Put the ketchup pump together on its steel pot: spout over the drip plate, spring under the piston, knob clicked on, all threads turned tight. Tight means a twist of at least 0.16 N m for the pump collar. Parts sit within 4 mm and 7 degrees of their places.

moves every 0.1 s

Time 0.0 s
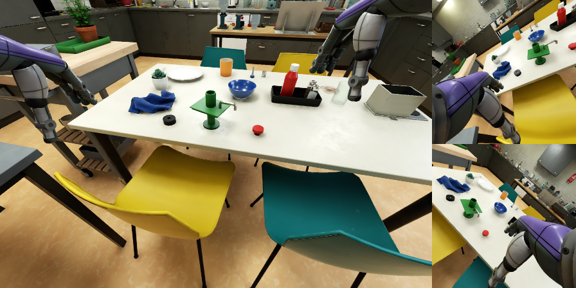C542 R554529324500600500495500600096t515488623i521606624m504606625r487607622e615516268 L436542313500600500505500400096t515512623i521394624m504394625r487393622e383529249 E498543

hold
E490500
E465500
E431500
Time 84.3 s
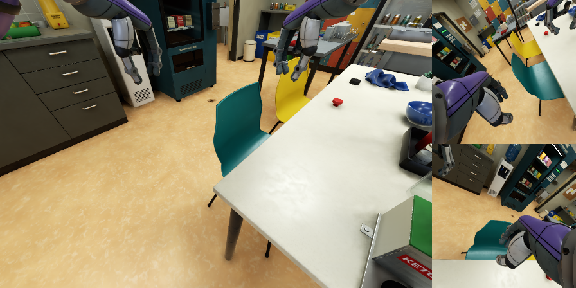C542 R540531341500600500465500594024t515527624i524566625m506566625r490540566e605509274 L465531336500600500467500406033t515478624i523429626m506429625r490459566e404525280 E500543

B535540500
B535540500
B535540499
B536541499
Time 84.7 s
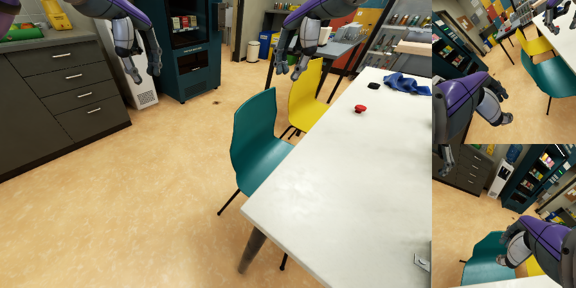C542 R540531341500600500465500594024t515527624i524566625m506566625r490540566e603509276 L465531336500600500467500406033t515478624i523429626m506429625r490459566e402525282 E500543

B535539499
B533538500
B532537499
B532537499
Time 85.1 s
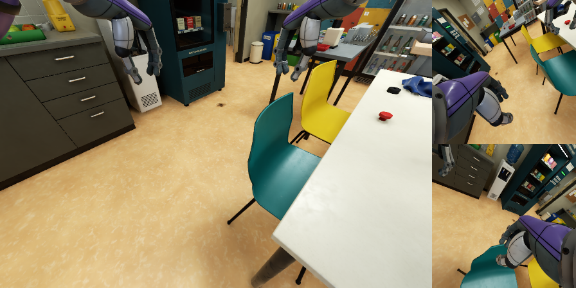C542 R540531341500600500465500594024t515527624i524566625m506566625r490540566e605509274 L465531336500600500467500406033t515478624i523429626m506429625r490459566e404525280 E500543

B531536499
B531535500
B530533500
B529532500
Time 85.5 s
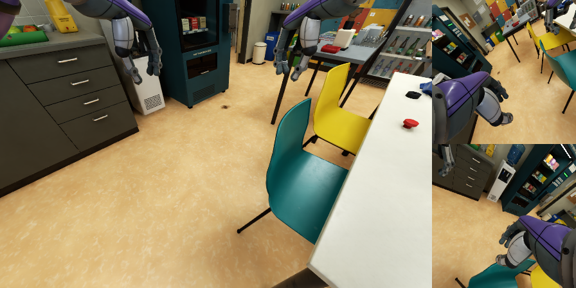C542 R540531341500600500465500594024t515527624i524566625m506566625r490540566e603509276 L465531336500600500467500406033t515478624i523429626m506429625r490459566e402525282 E500543

B527531499
B525530499
B524528499
B523526500
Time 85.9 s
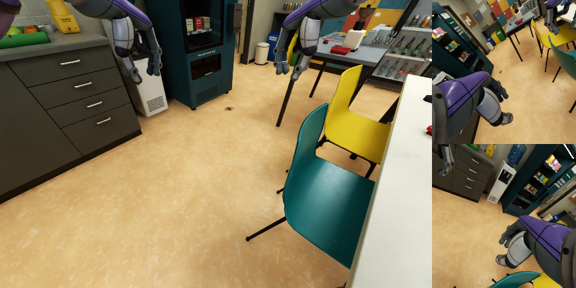C542 R540531341500600500465500594024t515527624i524566625m506566625r490540566e604509275 L465531336500600500467500406033t515478624i523429626m506429625r490459566e403525281 E500543

B522524500
B520523500
B518521499
B516519499
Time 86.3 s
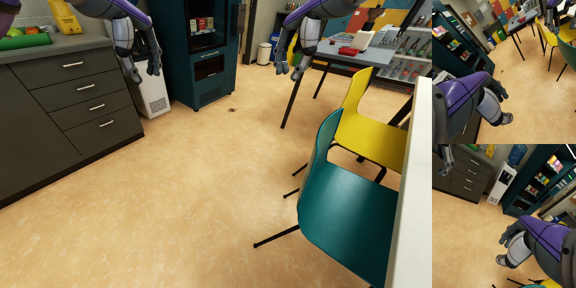C542 R540532341500600500465500594024t515527624i524566625m506566625r490540566e604509275 L465531336500600500467500406033t515478624i523429626m506429625r490459566e403525281 E500543

B514516500
B513515500
B511513500
B510511500
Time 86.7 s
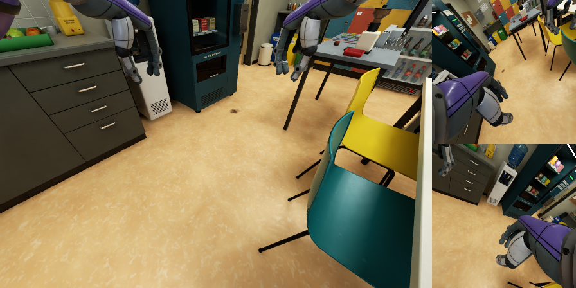C542 R540531341500600500465500594024t515527624i524566625m506566625r490540566e604509275 L465531336500600500467500406033t515478624i523429626m506429625r490459566e403525280 E500543

B508508500
B505506500
B503504500
hold
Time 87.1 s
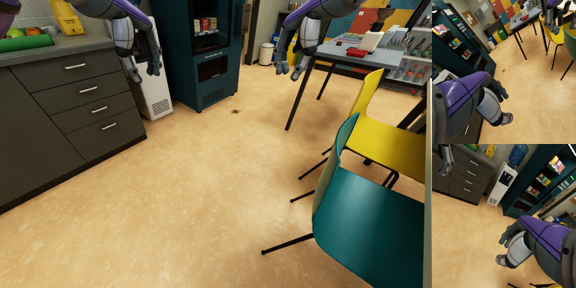C542 R540531341500600500465500594024t515527624i524566625m506566625r490540566e605509274 L465531336500600500467500406033t515478624i523429626m506429625r490459566e404525280 E500543

B502501498
L501500500 B506503495
B511506492
B516509488
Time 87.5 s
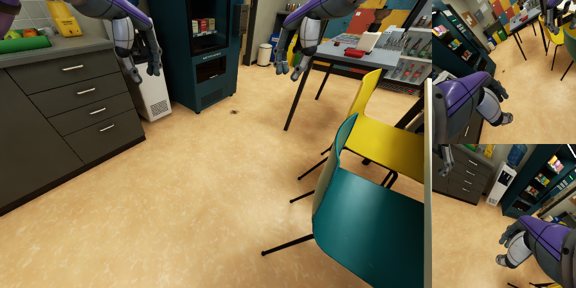C542 R540531341500600500465500594024t515527624i524566625m506566625r490540566e605509275 L465531336500600500467500406033t515478624i523429626m506429625r490459566e404525280 E500543

B520511484
B525513480
B530516477
B534518473
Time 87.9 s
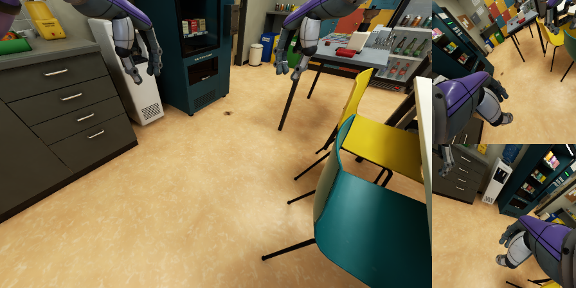C542 R540531341500600500465500594024t515527624i524566625m506566625r490540566e605509275 L465531336500600500467500406033t515478624i523429626m506429625r490459566e404525280 E500543

B538520470
B542522467
B545523464
B549525461
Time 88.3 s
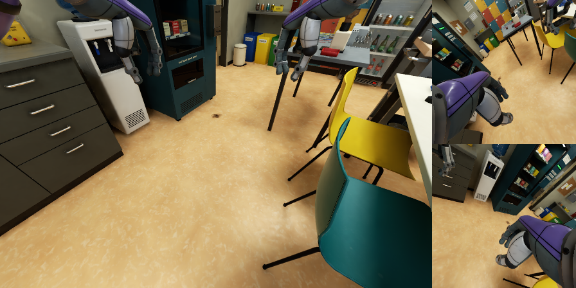C542 R540531341500600500465500594024t515527624i524566625m506566625r490540566e605509275 L465531336500600500467500406033t515478624i523429626m506429625r490459566e404525284 E500543

B552526459
B556528456
B558529454
B561531452
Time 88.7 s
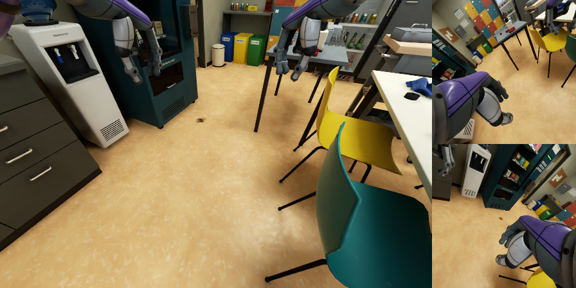C542 R540531341500600500465500594024t515527624i524566625m506566625r490540566e605509274 L465531336500600500467500406033t515478624i523429626m506429625r490459566e404525280 E500543

B563532450
B564532450
B565532449
B565532449
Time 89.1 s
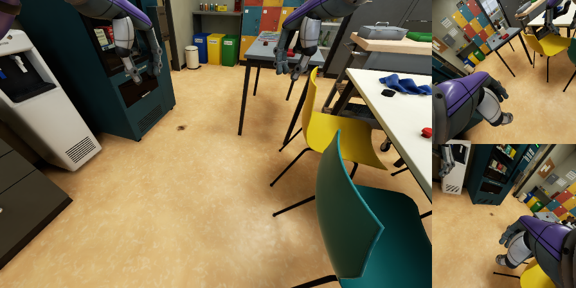C542 R540531341500600500465500594024t515527624i524566625m506566625r490540566e605509276 L465531336500600500467500406033t515478624i523429626m506429625r490459566e404525285 E500543

B567533448
B567533448
B568534447
B567533448
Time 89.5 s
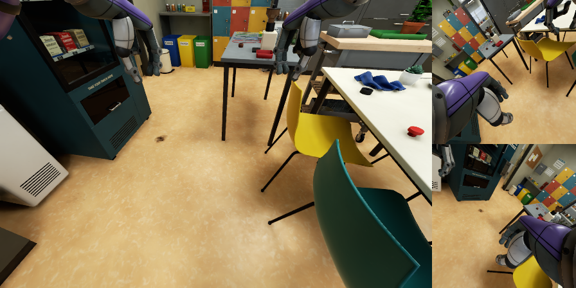C542 R540531341500600500465500594024t515527624i524566625m506566625r490540566e605509274 L465531336500600500467500406033t515478624i523429626m506429625r490459566e404525280 E500543

B566532448
B564532449
B562531451
B559530454
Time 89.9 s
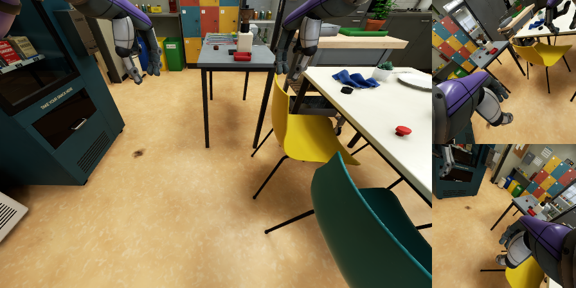C542 R540532341500600500465500594024t515527624i524566625m506566625r490540566e605509274 L465532336500600500467500406033t515478624i523429626m506429625r490459566e405525280 E500543

R501499499 B559529454
B555528457
B552526459
B549525461
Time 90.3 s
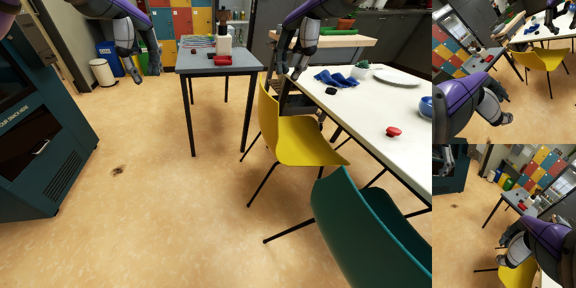C542 R540531341500600500465500594024t515527624i524566625m506566625r490540566e605509274 L465531336500600500467500406033t515478624i523429626m506429625r490459566e404525280 E500543

B545523464
B543522466
B539520469
B533518474
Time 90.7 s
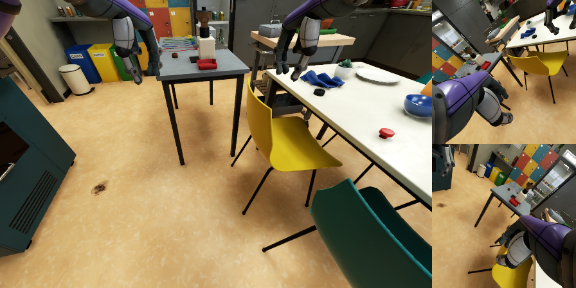C542 R540531341500600500465500594024t515527624i524566625m506566625r490540566e605509275 L465532336500600500467500406033t515478624i523429626m506429625r490459566e404525282 E500543

B530516476
B525513480
B520511484
B515509487
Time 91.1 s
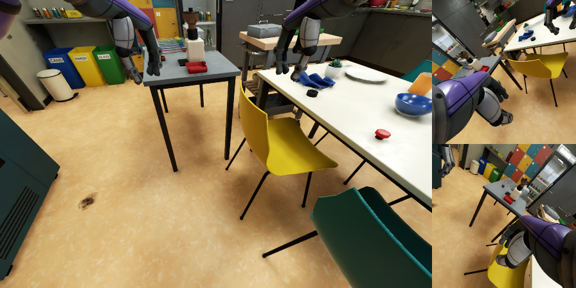C542 R540532341500600500465500594024t515527624i524566625m506566625r490540566e605509274 L465532336500600500467500406033t515478624i523429626m506429625r490459566e404525279 E500543

B511506491
B507503495
B503502497
B503503494
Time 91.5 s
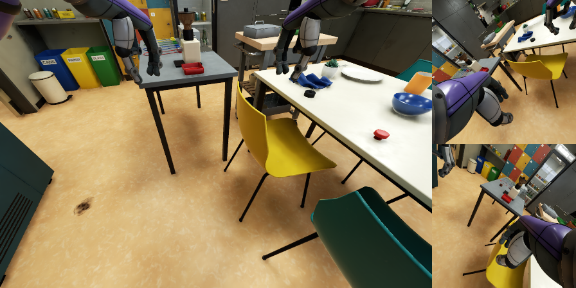C542 R540532341500600500465500594024t515527624i524566625m506566625r490540566e605509274 L465531336500600500467500406033t515478624i523429626m506429625r490459566e404525280 E500543

B507506486
B513510476
B519514467
B524518459
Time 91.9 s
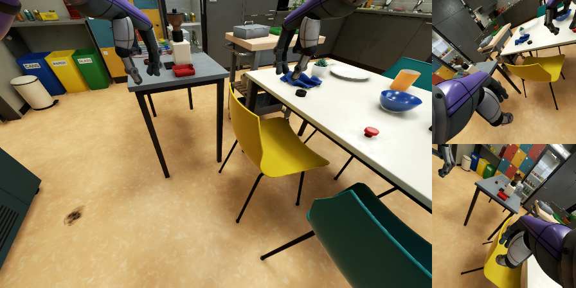C542 R540531341500600500465500594024t515527624i524566625m506566625r490540566e605509274 L465531336500600500467500406033t515478624i523429626m506429625r490459566e404525280 E500543

B527520453
B531523445
B535525439
B539528432
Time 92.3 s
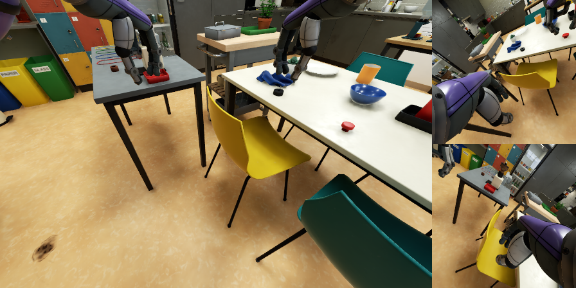C542 R540531341500600500465500594024t515527624i524566625m506566625r490540566e605509274 L465531336500600500467500406033t515478624i523429626m506429625r490459566e405525285 E500543

B541529428
B543531424
B545531421
B548533417
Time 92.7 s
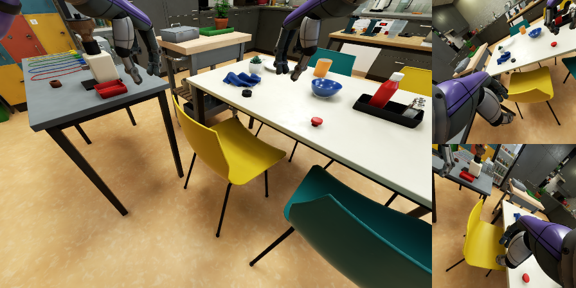C542 R540531341500600500465500594024t515527624i524566625m506566625r490540566e605509275 L465531336500600500467500406033t515478624i523429626m506429625r490459566e404525280 E500543

B548533417
B548533417
B548533417
B546532421
